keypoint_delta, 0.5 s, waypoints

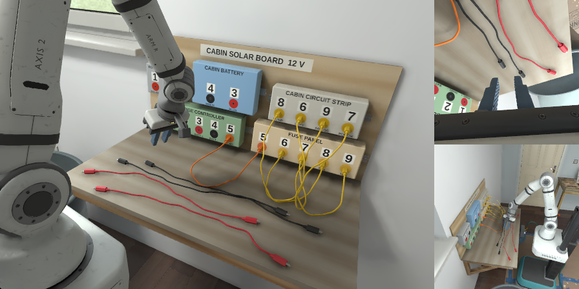R -146 388 728, -31 87 38, -78 0 -63, 24. Camera 547, 3 48 88, 100 -6 0

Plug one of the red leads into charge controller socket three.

R363587485452507454493506426
